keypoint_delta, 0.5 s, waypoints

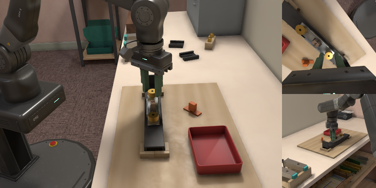R 9 407 666, 0 100 0, -76 0 65, 35. Camera 482, -3 53 85, 100 6 0

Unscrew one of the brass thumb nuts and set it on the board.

R500502499472500480528500524
